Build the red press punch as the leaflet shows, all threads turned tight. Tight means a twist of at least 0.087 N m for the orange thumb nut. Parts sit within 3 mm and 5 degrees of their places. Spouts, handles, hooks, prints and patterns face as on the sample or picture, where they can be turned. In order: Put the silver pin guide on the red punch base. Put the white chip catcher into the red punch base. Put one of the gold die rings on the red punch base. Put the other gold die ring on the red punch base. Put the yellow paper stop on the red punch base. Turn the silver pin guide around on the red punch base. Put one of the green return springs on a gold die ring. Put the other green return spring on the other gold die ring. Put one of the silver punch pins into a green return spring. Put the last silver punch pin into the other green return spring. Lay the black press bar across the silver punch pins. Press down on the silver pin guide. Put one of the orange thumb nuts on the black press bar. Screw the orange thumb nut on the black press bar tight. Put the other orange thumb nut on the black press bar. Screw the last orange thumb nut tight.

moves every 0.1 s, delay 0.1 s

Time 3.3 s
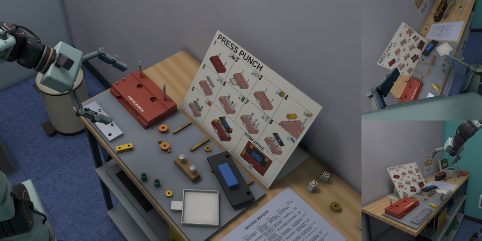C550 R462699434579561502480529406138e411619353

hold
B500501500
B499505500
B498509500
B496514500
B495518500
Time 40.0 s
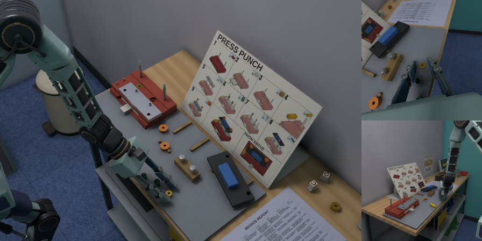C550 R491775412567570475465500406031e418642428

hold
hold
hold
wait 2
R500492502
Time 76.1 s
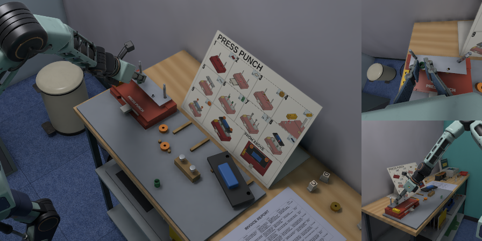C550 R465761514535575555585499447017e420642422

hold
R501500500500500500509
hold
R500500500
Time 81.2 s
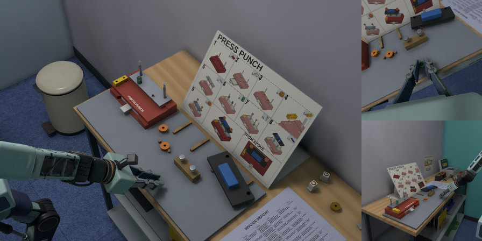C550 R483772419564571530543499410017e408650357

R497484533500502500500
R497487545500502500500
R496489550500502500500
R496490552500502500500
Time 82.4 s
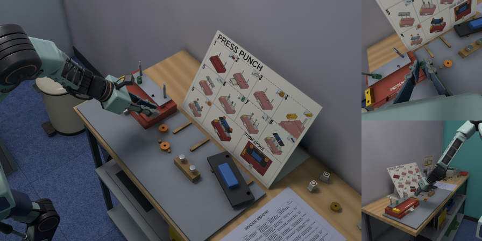C550 R478758481567570524534500406017e422642411

R496497542e509511527
R497500532501501500500e509512520
R499502521e507510514
R500503510e505507507
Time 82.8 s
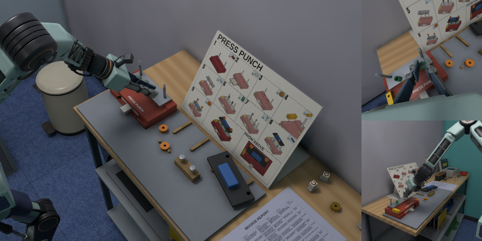C550 R477757497567570522531500405017e425646421

R499504504
R500502500
hold
hold
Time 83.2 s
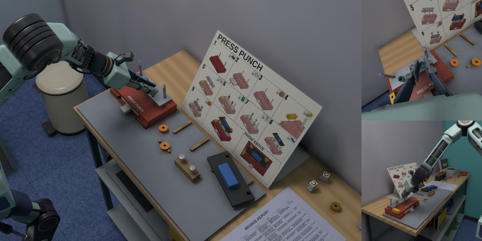C550 R476759499567570523532500405017e426647421

hold
hold
R501502500499500499500
R501505500
R501506500
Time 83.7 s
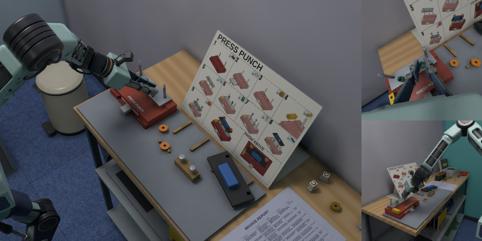C550 R477760499568570522532499405017e427648422

R501506500
R500504500
hold
hold
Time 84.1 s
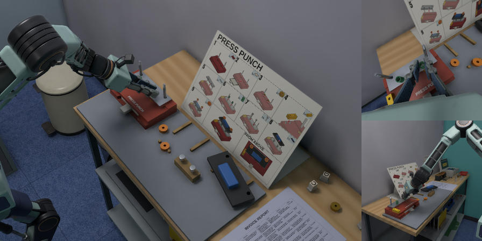C550 R477761499568570522532499405017e428649422

hold
R500500500500500500510
R500500500500500500509
hold
hold
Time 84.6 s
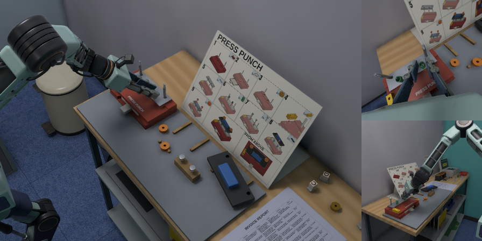C550 R477761499568570522532499405026e428649422

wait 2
R497492499
R495485496500501500508
R498481485500504500500
R504482473500508500500
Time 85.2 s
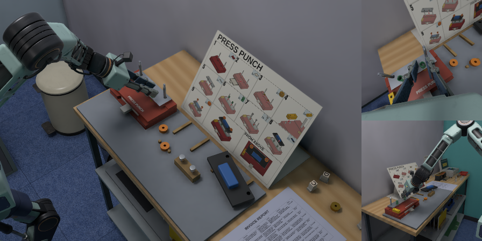C550 R475757497568570521531499405029e423644420

R510488462500512500500
R515494455500514500500
R519499451500515500500e496495484
R519501451500515500500e499498485
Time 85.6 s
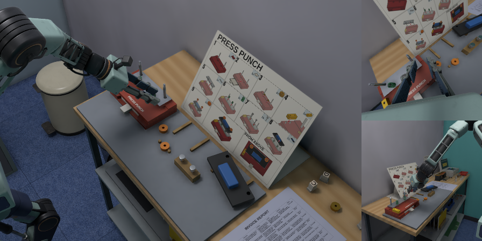C550 R480752480571570509513500401034e419640414

R519503453500515501500e500499487
R520503453500516500500e501500489
R520504452500516500500e503502489
R519505454500515500500e504503489
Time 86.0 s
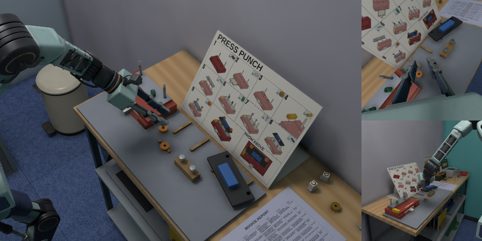C550 R489754459571570493490501400034e419639408

R518505457499514500500e505504490
R515506465499511500500
R512507475500508500500
R508507484500505500500
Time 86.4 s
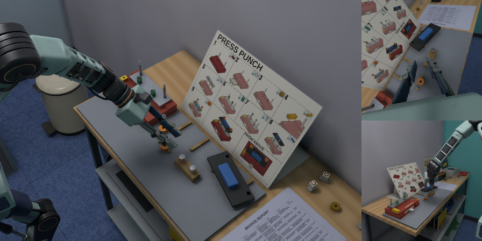C550 R496756442568570480472500404034e422642404

R505506492500503500500
R502504498
R501502500
R500501500
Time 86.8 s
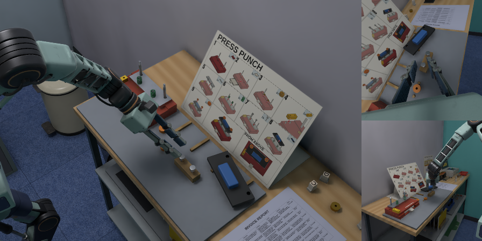C550 R498758439567571478468500405034e423643404

hold
hold
hold
R502506500
R504513499
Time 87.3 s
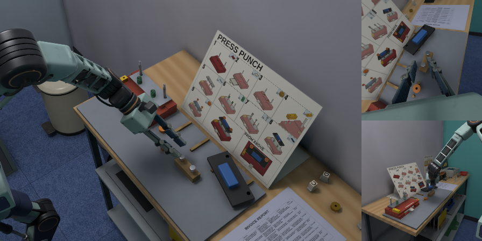C550 R498759439567570478468500405034e424644404

R506516498
R505515498
R504511499500499500500
R502508500
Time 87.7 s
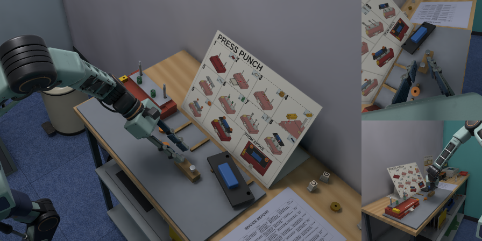C550 R501765438567571477468500405034e429648404

R501503500
hold
R500500500
R500500500500500500480
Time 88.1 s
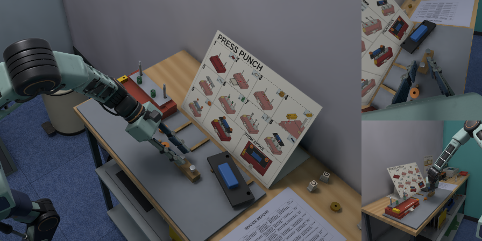C550 R501766438567570478469500405034e429649404

hold
hold
hold
hold
